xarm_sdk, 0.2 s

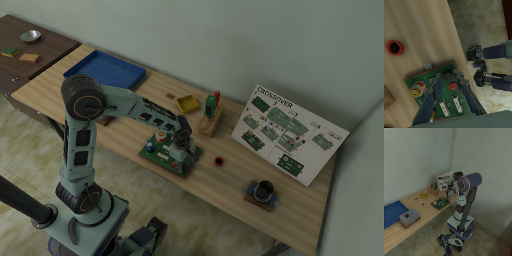R 366 -197 56, 0 -1 -100, -99 11 0, 34. Base. Camera -67 -461 1010, 54 27 -80, 46 -89 1
arm.set_servo_cartesian([366.1, -197.0, 56.0, 179.8, -0.4, -96.6])
arm.set_gripper_position(210)
base.move(0.0, 0.0, 0.0)

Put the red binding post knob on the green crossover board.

arm.set_servo_cartesian([366.1, -197.0, 58.0, 179.3, -0.3, -73.1])
